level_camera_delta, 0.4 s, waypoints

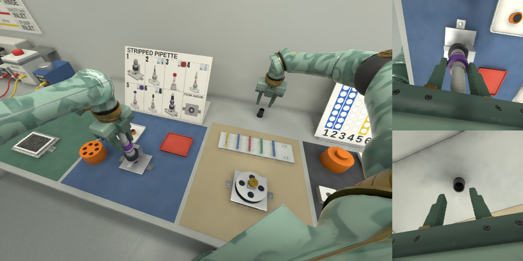R 317 461 587, 6 99 13, 91 0 -41, 43. L -236 414 318, 0 100 -1, 38 1 92, 38. Base. Head -28 48. Camera 546, 0 74 67, 100 0 0

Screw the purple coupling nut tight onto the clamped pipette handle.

R500499500500502501500 L500501500500513500492 B500500500
